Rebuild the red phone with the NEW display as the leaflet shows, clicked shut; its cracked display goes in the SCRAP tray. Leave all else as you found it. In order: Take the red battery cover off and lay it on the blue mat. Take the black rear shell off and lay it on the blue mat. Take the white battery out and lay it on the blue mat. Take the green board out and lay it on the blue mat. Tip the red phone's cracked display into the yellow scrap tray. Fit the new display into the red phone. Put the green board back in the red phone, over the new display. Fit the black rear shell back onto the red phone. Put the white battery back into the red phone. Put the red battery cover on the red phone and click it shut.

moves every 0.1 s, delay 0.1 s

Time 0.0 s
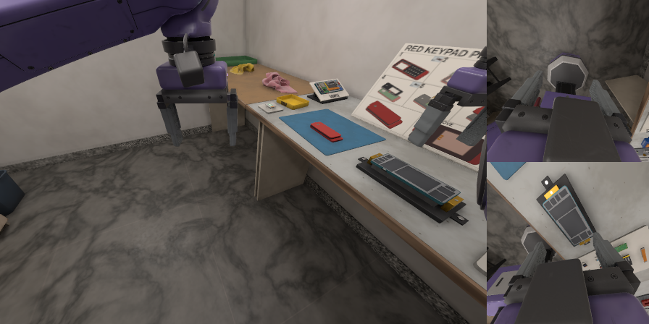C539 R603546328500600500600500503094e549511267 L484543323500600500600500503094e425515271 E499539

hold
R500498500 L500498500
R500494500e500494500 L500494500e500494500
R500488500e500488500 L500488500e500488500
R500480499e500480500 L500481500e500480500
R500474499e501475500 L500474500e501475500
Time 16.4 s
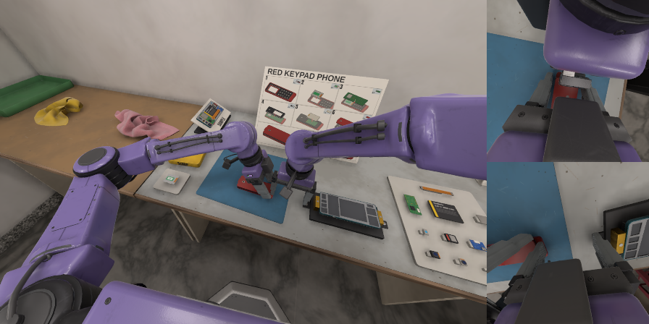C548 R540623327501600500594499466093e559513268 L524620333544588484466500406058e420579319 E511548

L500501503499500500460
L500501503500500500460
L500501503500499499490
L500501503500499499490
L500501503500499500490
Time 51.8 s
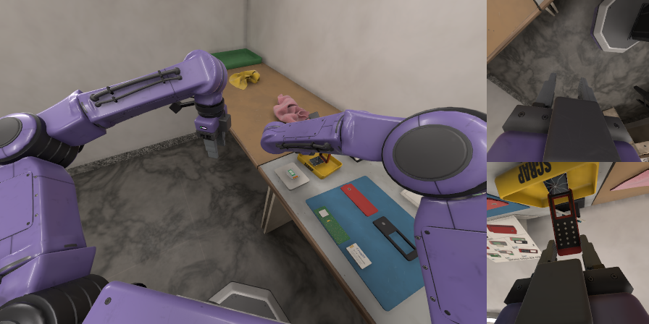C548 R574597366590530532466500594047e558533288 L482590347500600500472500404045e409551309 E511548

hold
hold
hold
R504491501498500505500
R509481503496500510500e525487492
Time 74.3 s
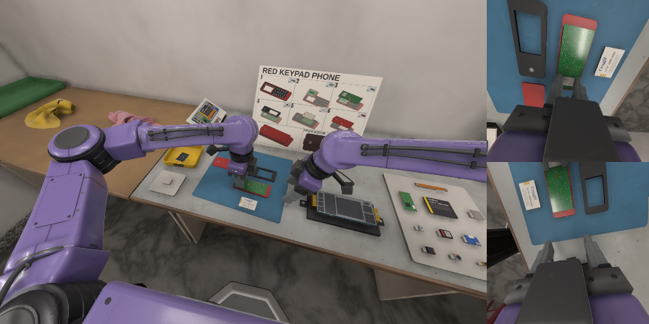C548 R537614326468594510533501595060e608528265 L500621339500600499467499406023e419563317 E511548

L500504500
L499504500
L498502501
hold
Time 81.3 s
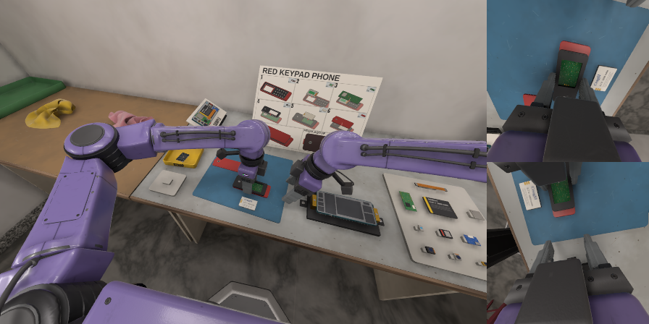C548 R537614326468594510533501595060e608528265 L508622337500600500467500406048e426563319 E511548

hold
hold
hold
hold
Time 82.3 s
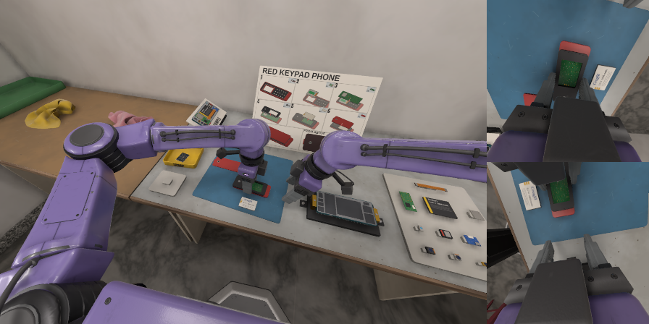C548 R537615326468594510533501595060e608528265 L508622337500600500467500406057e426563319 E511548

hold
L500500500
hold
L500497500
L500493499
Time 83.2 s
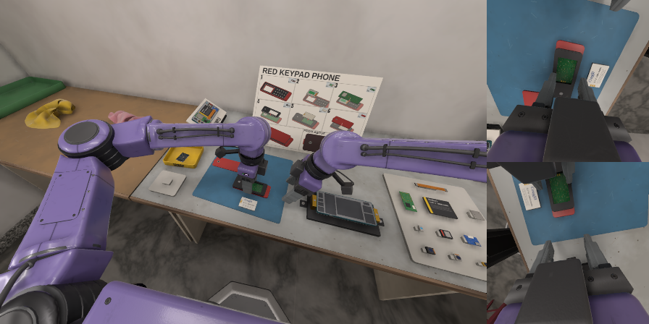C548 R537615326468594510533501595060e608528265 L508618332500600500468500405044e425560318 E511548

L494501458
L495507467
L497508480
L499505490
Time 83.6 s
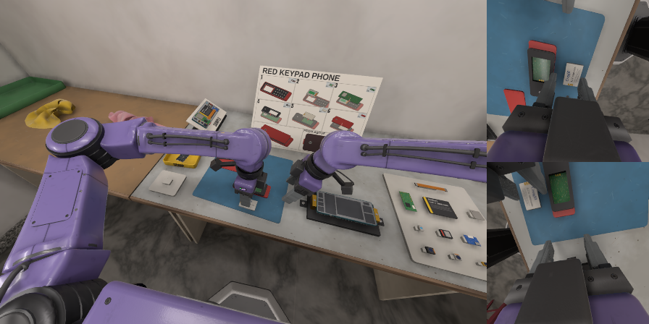C548 R537614326468594510533501595060e608528265 L506619321500600500468500405044e422559317 E511548

hold
L500500498500499500500
L500500499
hold
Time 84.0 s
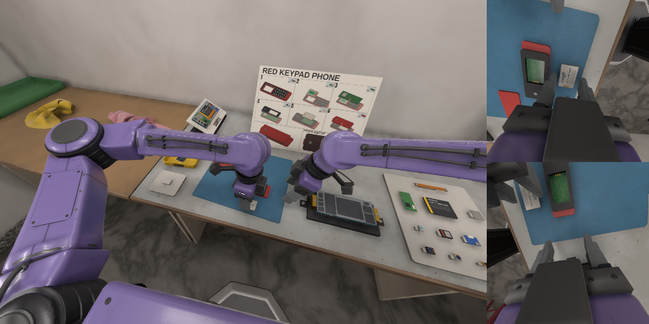C548 R537614326468594510533501595060e608528265 L506619320500600500469500405044e422559317 E511548

hold
L500509500
L500516500499500500500
L500516500
hold
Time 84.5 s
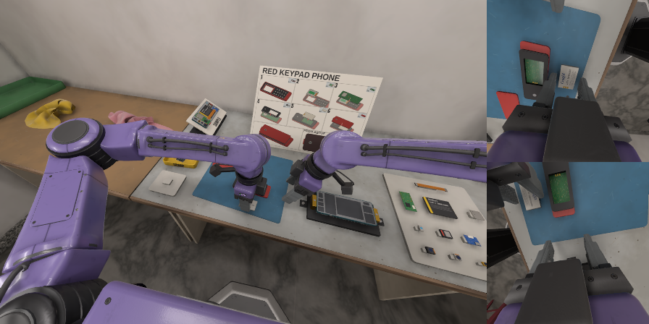C548 R537614326468594510533501595060e608528265 L506622320500600500469500405044e422560318 E511548

hold
hold
hold
L500500500500500500485
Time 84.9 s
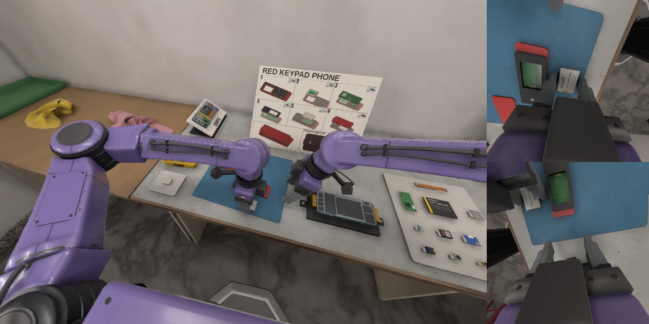C548 R537614326468594510533501595060e608528265 L506623320500600499469500405044e423561318 E511548

hold
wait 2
L500499500
L500497500500500500494e500502500
L500493501
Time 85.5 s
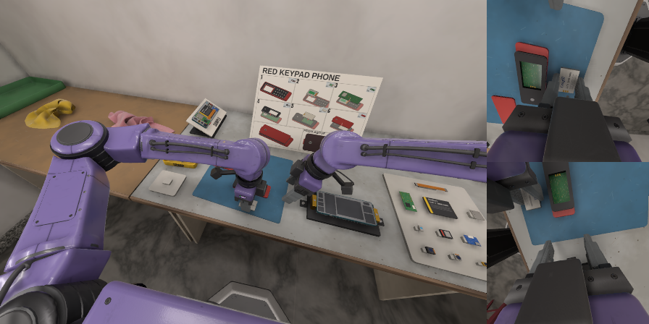C548 R537614326468594510533501595060e608528265 L506623320500600499469500405033e423561318 E511548

L502485506
L505479514
L511481527500501500500
L515488538e518500505
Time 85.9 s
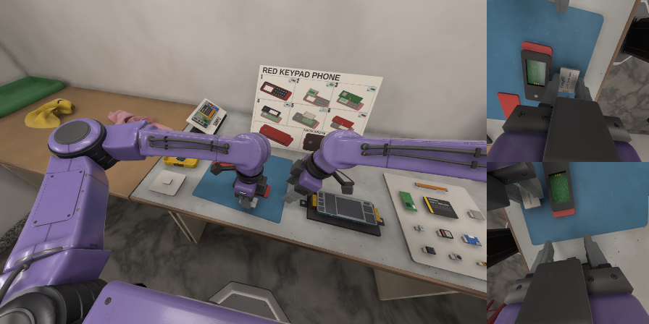C548 R537614326468594511533501595060e608528265 L507618323500600499469500405033e424558318 E511548

L515498539e518507506
L512506532500501500500
L507510520
L504509510
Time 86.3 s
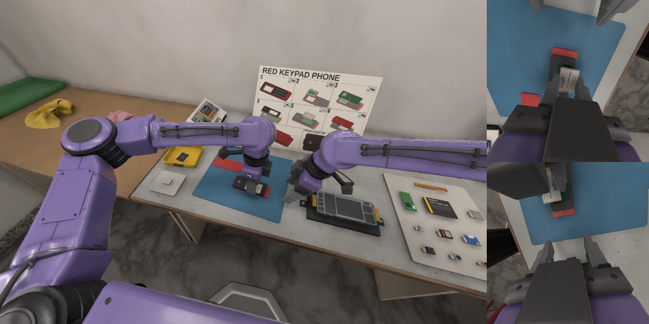C548 R537614326468594510533501595060e608528265 L511618334500600499467499405033e429561319 E511548

L501506504
hold
hold
hold
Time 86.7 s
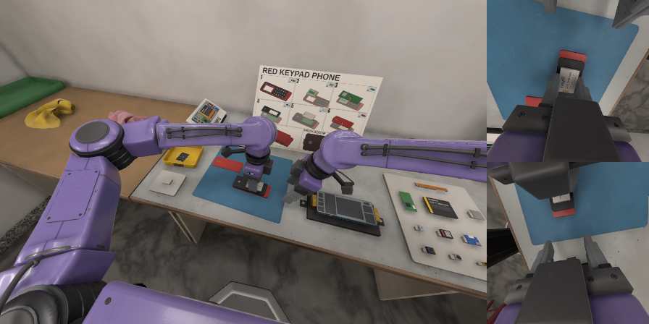C548 R537614326468594510533501595060e608528265 L512620336500600499467499406033e429561319 E511548

hold
L500500499
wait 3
L500502500
L500503500
hold
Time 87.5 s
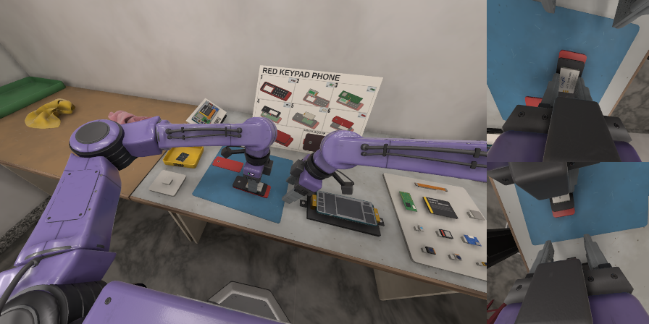C548 R537614326468594510533501595060e608528265 L512620335500600499467499406033e429562320 E511548

L500502500
hold
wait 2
L500500500500500500510
L500500500500500500507
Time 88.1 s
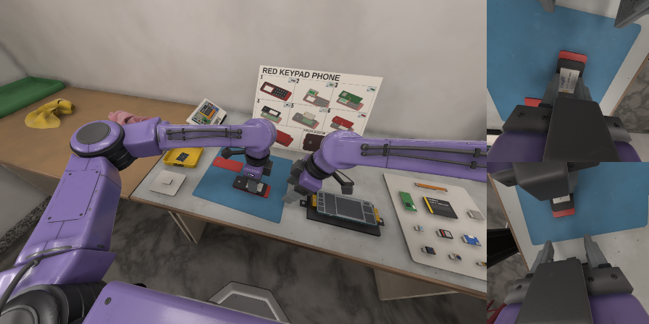C548 R537614326468594510533501595060e608528265 L512621335500600499467499406033e429562320 E511548

hold
hold
L500497500
L500493500501500500500
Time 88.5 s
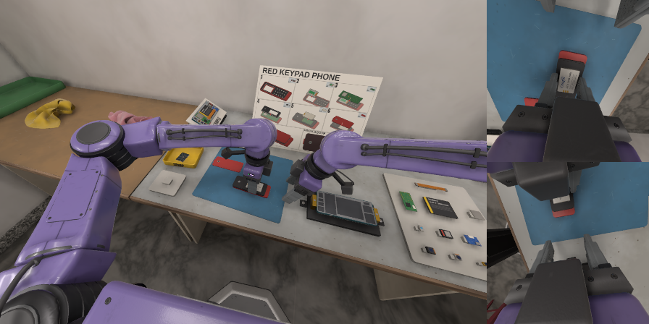C548 R537614326468594510533501595060e608528265 L512621335500600499467499406040e429562320 E511548

L500491500
hold
hold
hold
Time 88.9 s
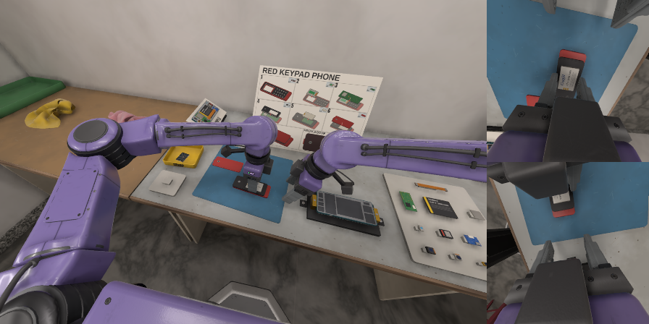C548 R537614326468594510533501595060e608528265 L512618335500600500467500406040e429560319 E511548

hold
L500500500500501500472
hold
hold
L500500500500500500500
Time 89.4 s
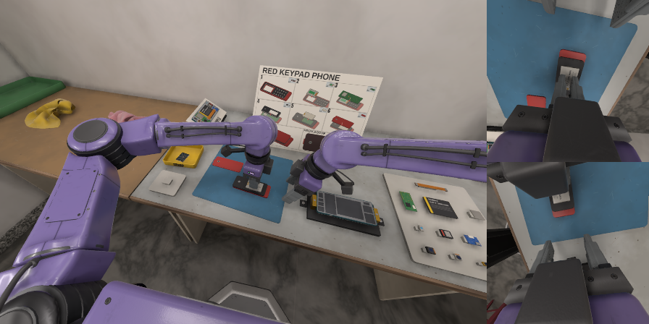C548 R537614326468594510533501595060e608528265 L512618335500600500466500406012e429560319 E511548

L500502499
L500505499
L500508499
L500510500
L500509500
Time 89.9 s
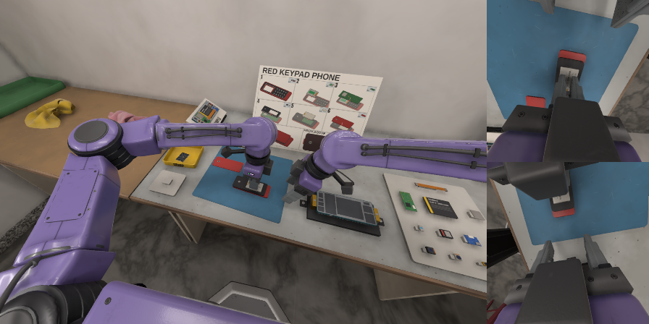C548 R537614326468594510533501595060e608528265 L512620335500600500467500406012e429561319 E511548

hold
hold
hold
L500497500e499502500
L499490501
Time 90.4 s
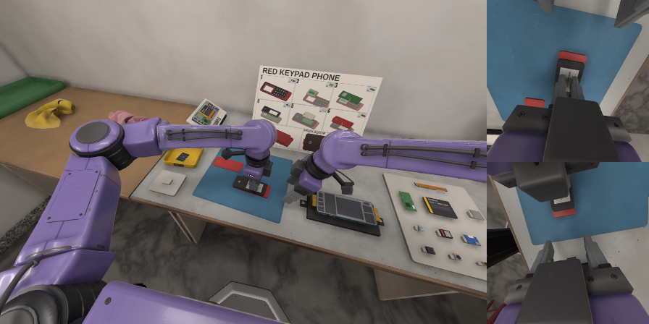C548 R537614326468594511533501595060e608528265 L512621335500600500467500406012e429562320 E511548

L493485507
L486484515501500500540
L476489527500500500540
L468494536500499500540e479506496
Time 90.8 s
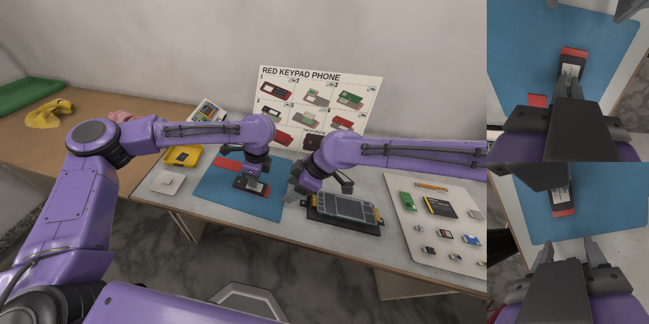C548 R537614326468594511533501595060e608528265 L509617338500600500466500406033e427560319 E511548

L462497543
L459499545
L459501545
L462503542
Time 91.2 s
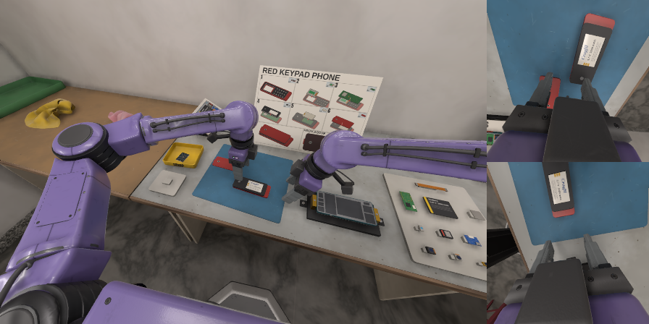C548 R537614326468594510533501595060e608528265 L496616353500600500467500406058e420563317 E511548

L470507533
L478511524500499500500e493511499
L487510513
hold
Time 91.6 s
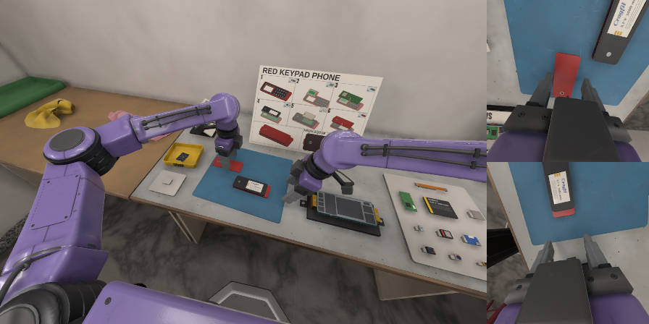C548 R537614326468594510533501595060e608528265 L488618361500600500468500405058e417566316 E511548

L498502502
hold
hold
L500508500
L500515500
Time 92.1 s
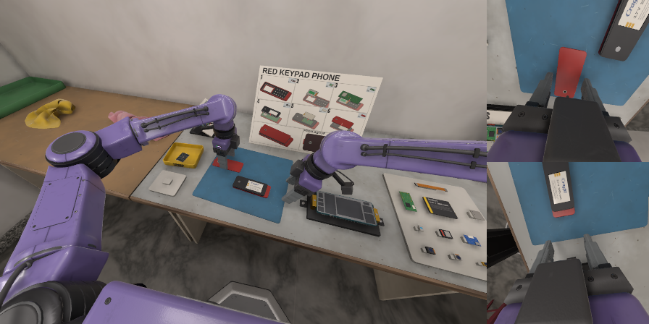C548 R537614326468594510533501595060e608528265 L487619362500600500468500405058e417566316 E511548

L500516500
hold
hold
L501501499
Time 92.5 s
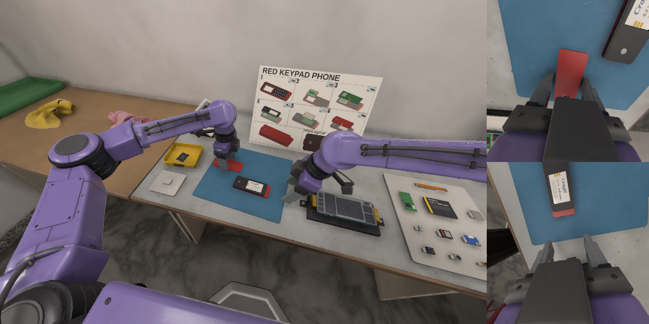C548 R537614326468594510533501595060e608528265 L487624362500600500468500405058e417568316 E511548

hold
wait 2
L500500500
L500500500500500500460
L500500500500500500460
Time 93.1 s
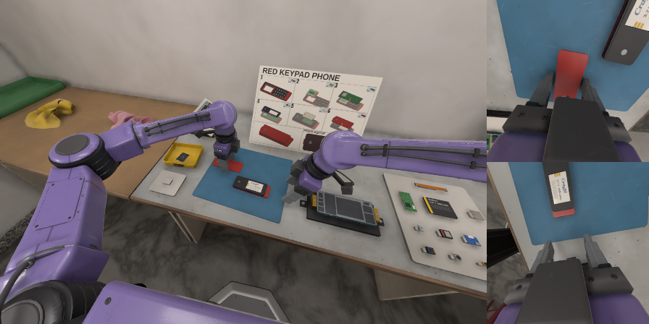C548 R537614326468594510533501595060e608528265 L487624362500600500468500405049e417568316 E511548

L500500500500500500460
L500500500500500500490
L500498500500500500490
L500496500500500500490
L502489498
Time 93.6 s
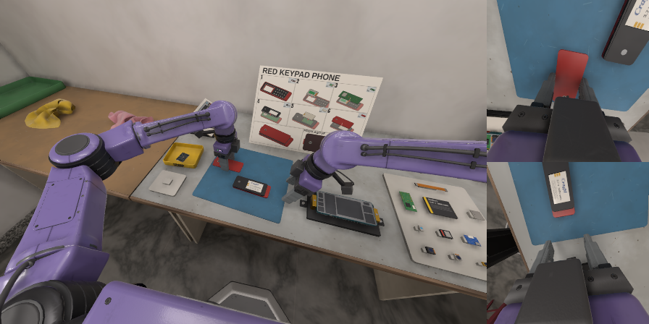C548 R537614326468594510533501595060e608528265 L487623362500600500468500405048e417568316 E511548

L504481494
L512477485e503490500
L523480473
L532487462
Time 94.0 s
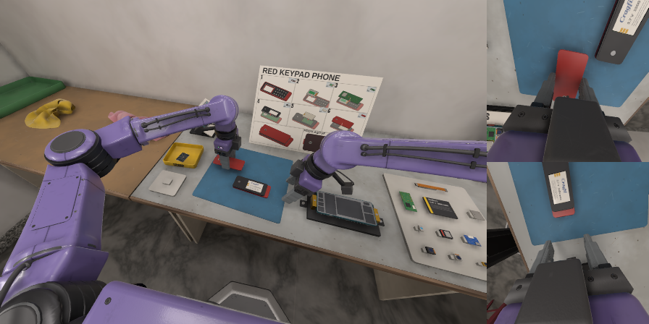C548 R537614326468594510533501595060e608528265 L490618358500600500468500405048e418565316 E511548

L538493456
L539497454499501500500e520491505
L539499454e521493505
L534503459e521496505
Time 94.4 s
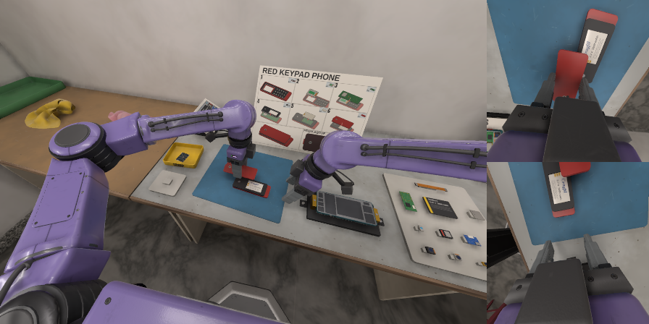C548 R537614326468594510533501595060e608528265 L503616345500600500468500405048e423561318 E511548

L527506468e518497504
L518508478e512501503
L510508488
L504507495
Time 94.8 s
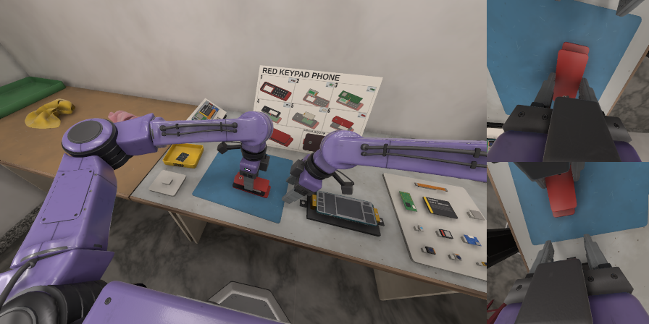C548 R537614326468594510533501595060e608528265 L510618336500600500467500406048e428561319 E511548

hold
hold
hold
hold
L495502501
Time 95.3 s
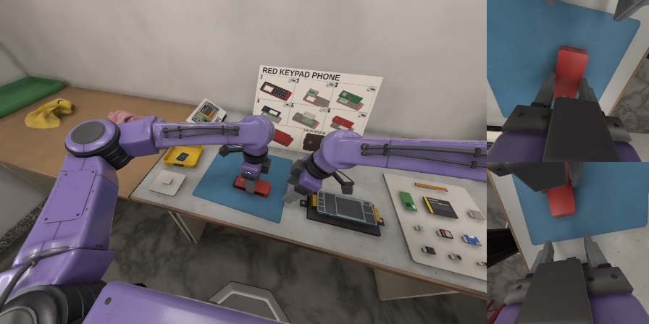C548 R537614326468594510533501595060e608528265 L510619336500600500467500406048e428561319 E511548

L492504503501501500500
L492504503
L495503502
L498504501
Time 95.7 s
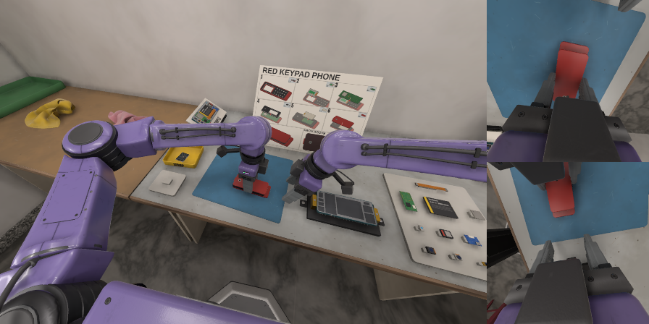C548 R537614326468594510533501595060e608528265 L508620337500600500466501406047e426562319 E511548

L499507500
L500509500
L500510500
L500513500
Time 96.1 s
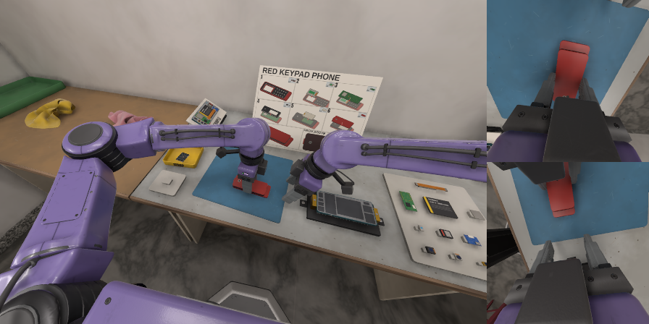C548 R537614327468594511533501595060e608528266 L508621337500600501466501406047e426562319 E511548

L500516500
L500516500
L500515500
L500511500
